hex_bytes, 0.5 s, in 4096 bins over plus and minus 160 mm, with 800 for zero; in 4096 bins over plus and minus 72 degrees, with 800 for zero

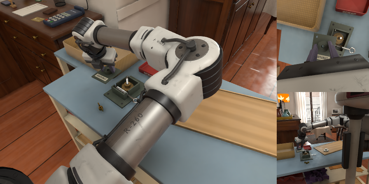R -146 454 608, 9 91 40, 97 1 -24, 34. Base. Camera 576, -3 70 72, 100 5 0

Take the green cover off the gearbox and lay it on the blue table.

6353D5A2B857808730FF3800800800
